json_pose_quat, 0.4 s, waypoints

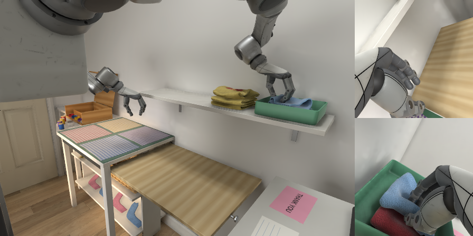R 766 -317 1156, 11 -17 -98, 0 -98 17, 14, tips 16 37 134, 25 67 135, 6 68 135, -11 66 131. L 532 305 1012, 18 0 -98, -76 64 -13, 31, tips 15 -27 135, 25 -74 135, 7 -74 135, -11 -75 132. Base. Camera -69 -563 1299, 70 66 -29, 69 -72 2
{"right": {"position": [0.766, -0.317, 1.156], "rotation": [0.087, 0.995, 0.007, 0.054], "gripper": 0.014, "thumb": [0.016, 0.037, 0.134], "index": [0.025, 0.067, 0.135], "middle": [0.006, 0.068, 0.135], "ring": [-0.011, 0.066, 0.131]}, "left": {"position": [0.532, 0.305, 1.012], "rotation": [0.081, -0.422, 0.902, -0.036], "gripper": 0.031, "thumb": [0.015, -0.027, 0.135], "index": [0.025, -0.074, 0.135], "middle": [0.007, -0.074, 0.135], "ring": [-0.011, -0.075, 0.132]}, "base": [0.000, 0.000, 0.000]}

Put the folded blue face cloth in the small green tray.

{"right": {"position": [0.748, -0.336, 1.247], "rotation": [0.027, 0.995, 0.060, 0.071], "gripper": 0.026, "thumb": [0.015, 0.030, 0.134], "index": [0.025, 0.071, 0.135], "middle": [0.006, 0.071, 0.135], "ring": [-0.011, 0.071, 0.131]}, "left": {"position": [0.532, 0.304, 1.012], "thumb": [0.014, -0.028, 0.135]}}
